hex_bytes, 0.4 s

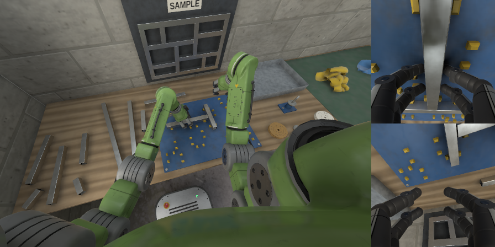R 192 517 506, 1 89 45, -100 0 2, 34, tips 18 -25 146, 18 25 146, -18 25 146, -18 -26 146. L 12 662 407, 37 92 10, -25 0 97, 24, tips 18 20 146, 18 -20 146, -18 -20 146, -18 20 146. Base. Camera 685, 0 86 51, 100 0 0

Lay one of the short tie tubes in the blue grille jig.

800800800800800800BB48008008008008008008008008008008008007F382E5D17F48027E2BB68008428028007D17FF8007D07FF800834800800800800
